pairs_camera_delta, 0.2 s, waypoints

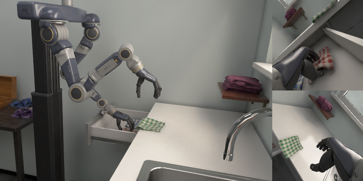R 54 22 1164, -5 96 26, 98 0 19, 65, tips 15 7 124, 21 87 126, 4 86 125, -12 87 122, -28 89 109. L -61 259 1549, 27 95 17, -93 21 30, 44, tips 15 -17 124, 21 -74 126, 4 -76 125, -13 -72 122, -28 -76 110. Base. Camera 1442, 5 -97 -25

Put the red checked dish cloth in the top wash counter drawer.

R: position x=+0 y=+0 z=+0 grip=+1 index index_x=+0 index_y=+0 index_z=+0 middle middle_x=+0 middle_y=+0 middle_z=+0 ring ring_x=+0 ring_y=+0 ring_z=+0 little little_x=+0 little_y=+0 little_z=+0 | L: position x=+0 y=+0 z=+0 grip=+3 thumb thumb_x=+0 thumb_y=+1 thumb_z=+0 index index_x=+0 index_y=-3 index_z=+0 middle middle_x=+0 middle_y=-2 middle_z=+0 ring ring_x=+0 ring_y=-5 ring_z=-1 little little_x=+1 little_y=-4 little_z=-1
